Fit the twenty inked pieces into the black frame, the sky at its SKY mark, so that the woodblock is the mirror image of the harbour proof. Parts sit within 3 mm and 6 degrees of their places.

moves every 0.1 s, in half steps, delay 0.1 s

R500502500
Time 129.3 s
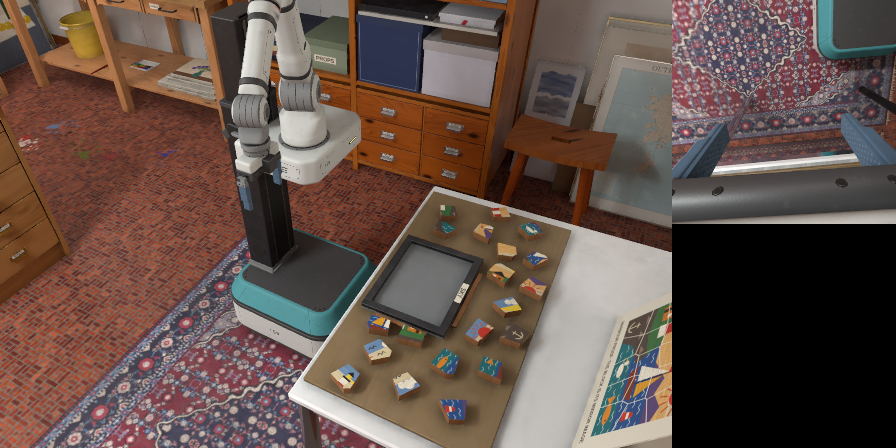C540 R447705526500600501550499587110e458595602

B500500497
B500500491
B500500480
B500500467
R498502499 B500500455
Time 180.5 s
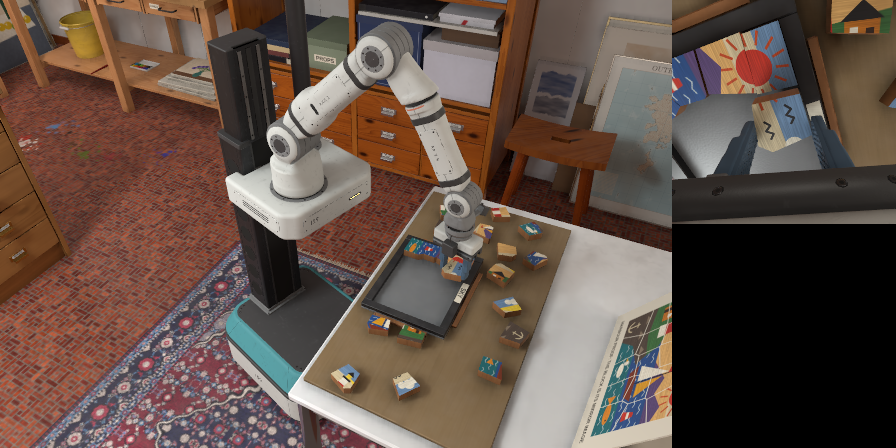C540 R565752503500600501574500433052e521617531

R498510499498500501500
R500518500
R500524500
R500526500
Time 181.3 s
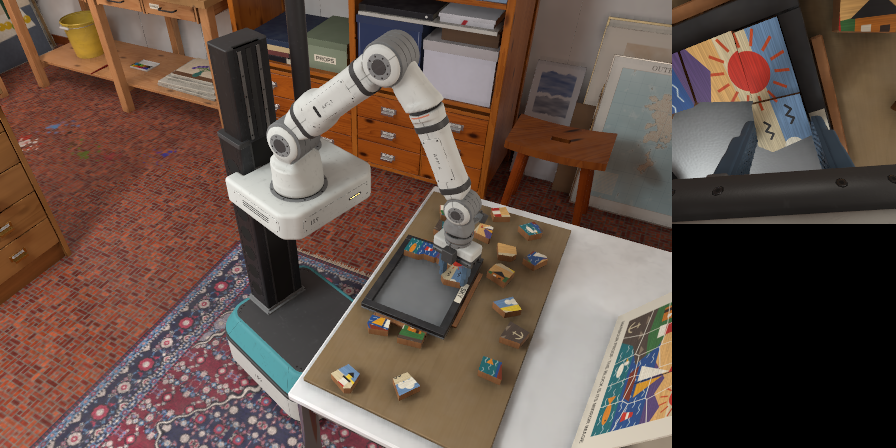C540 R565758503499600500574500433052e524621530

hold
hold
R500502500500500500510
R500502500500500500508
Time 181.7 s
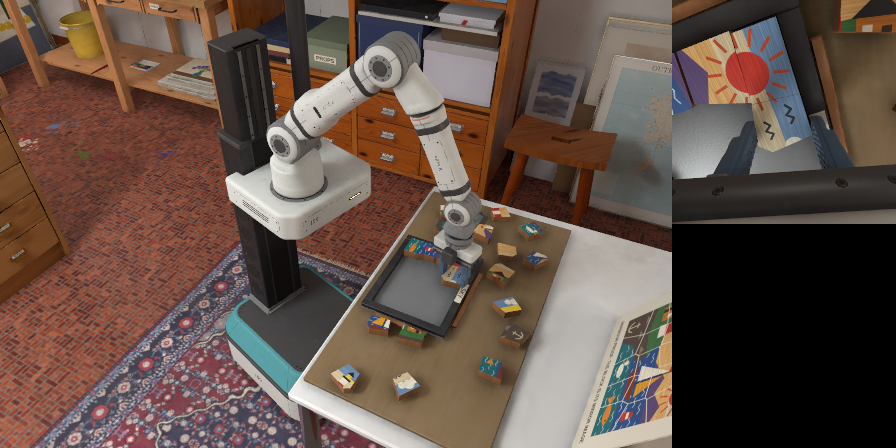C540 R565759503499600500574500433055e524621529

hold
hold
hold
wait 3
R500486500
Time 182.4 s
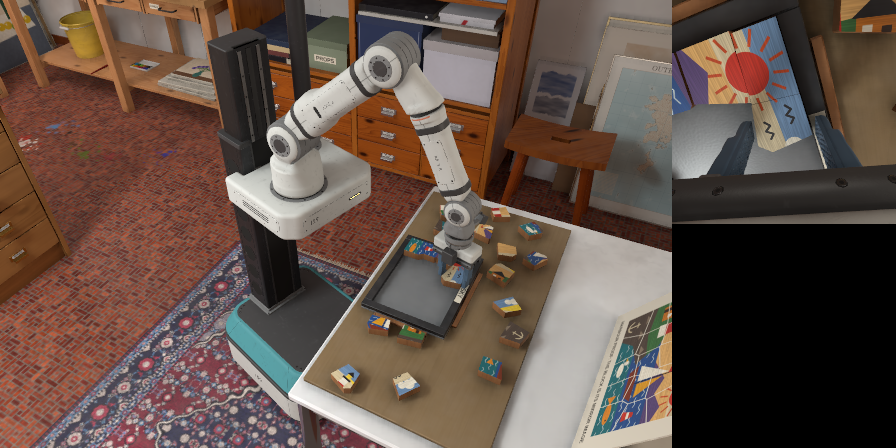C540 R565759503499600500574500433060e524621529

R498470499
R494458490
R488458476500504500495
R478472452500506500500
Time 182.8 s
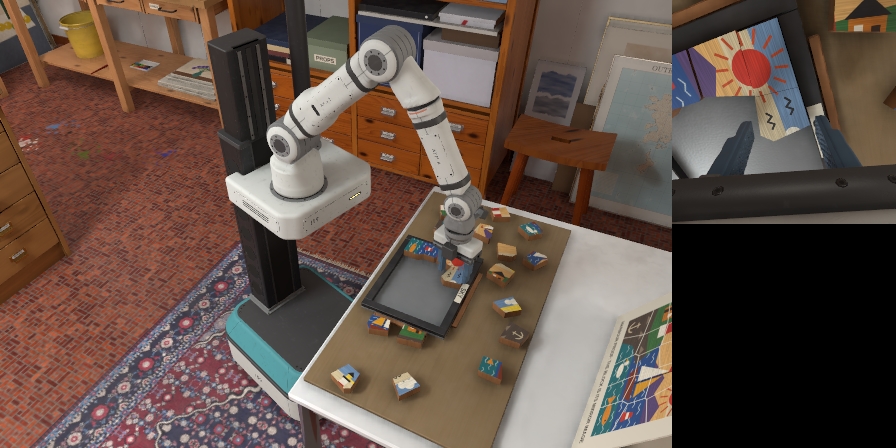C540 R564752501500600499574500433060e520617531

R467488431502510501500
R457500414502512501500
R452502402500514500500
R449502397500514500500
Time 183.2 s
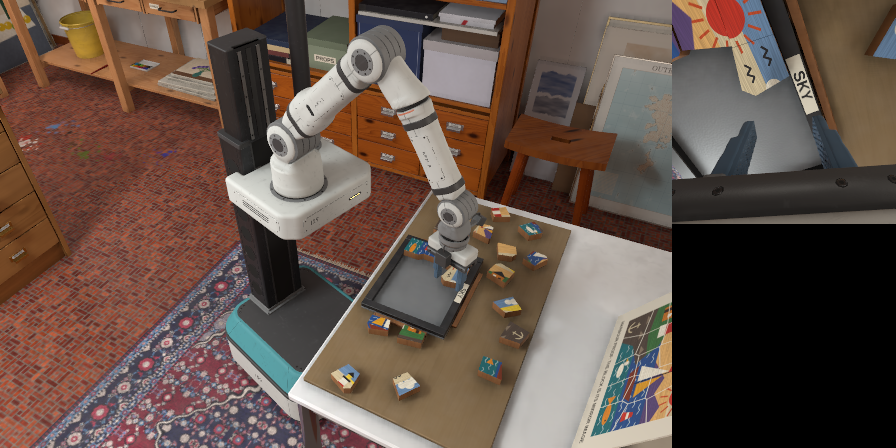C540 R557749486500600501569501428055e514618522

R449502397500514500500
R449502397500514500500
R451502398498514501500
R451504398498514501500
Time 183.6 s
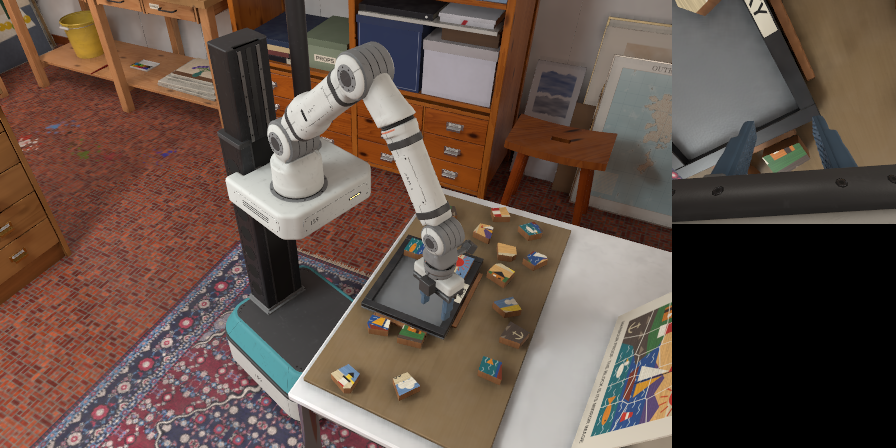C540 R547749464500600501561501421055e507622511

R451506398500514500500
R449510397500514500500
R451514399500514500500
R454514409500512500500
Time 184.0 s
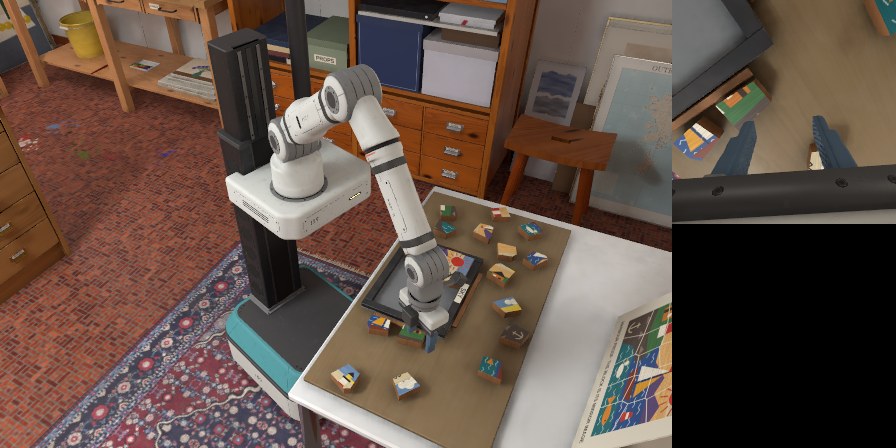C540 R535751439500600502551501414055e502630499

R461514421498510499500
R472512443498508501500
R484508467
R494504484
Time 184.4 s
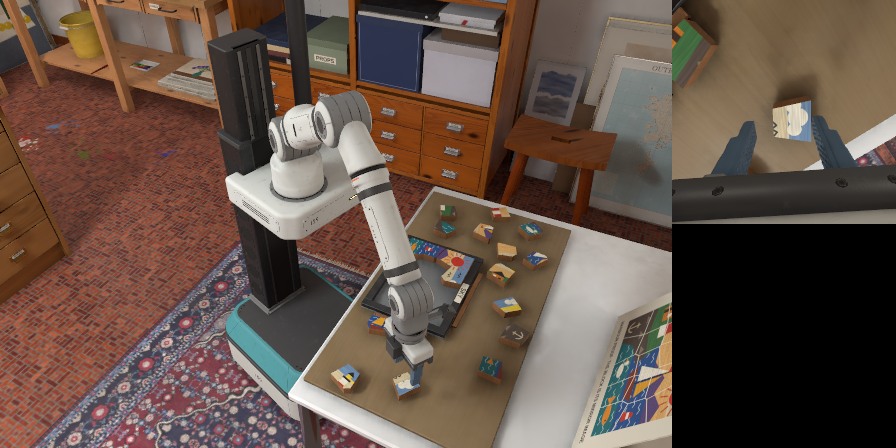C540 R529753427500600501546501411055e498637492

R497502495
hold
hold
R501518502
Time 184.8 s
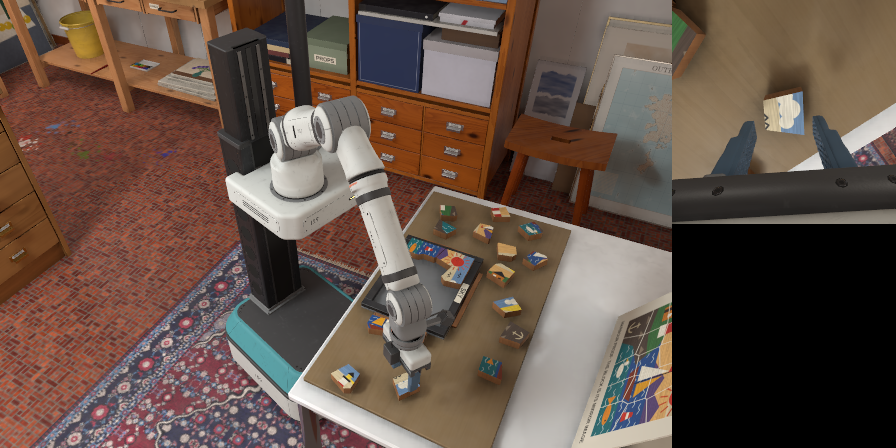C540 R528753426500600501546501411055e498637492

R503534503500502500500
R502540501
R500532500
R499520502
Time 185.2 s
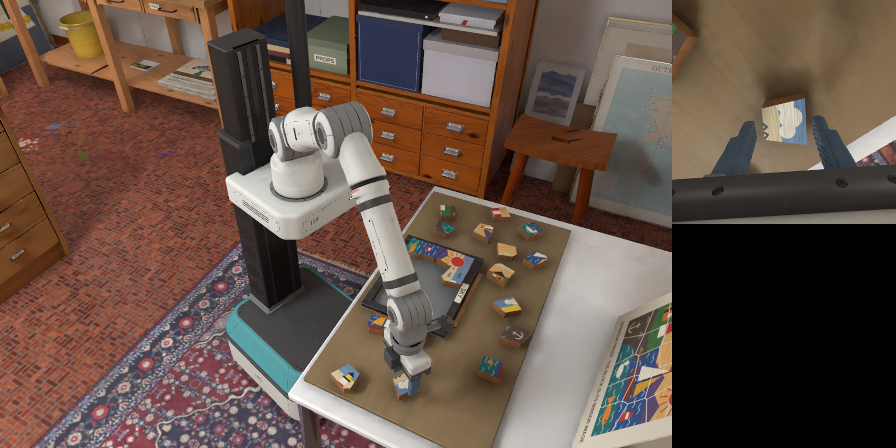C540 R529759426499600501546501411055e499641490

hold
hold
R500500500500500500477
hold
hold
